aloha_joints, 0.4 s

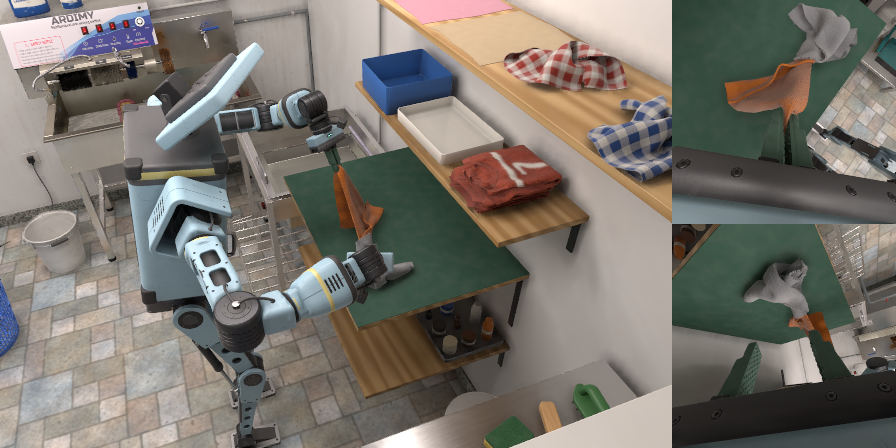R joints 65 86 -56 105 128 -60 -61, 424 -371 1098, 30 69 -66, -92 38 -2, 57. L joints 81 25 -55 107 74 -94 9, 459 36 1129, 21 -39 -90, -90 -44 -1, 4. Torso joints 509. Base. Camera 69 -1358 2092, 20 75 -64, 95 -30 -5
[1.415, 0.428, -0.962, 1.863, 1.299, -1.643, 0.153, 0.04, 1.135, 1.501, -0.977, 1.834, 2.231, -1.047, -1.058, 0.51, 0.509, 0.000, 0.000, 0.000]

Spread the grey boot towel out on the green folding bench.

[1.491, 0.357, -0.894, 1.804, 1.325, -1.621, 0.173, 0.00, 1.082, 1.515, -0.993, 1.857, 2.367, -0.931, -1.152, 0.54, 0.509, 0.000, 0.000, 0.000]
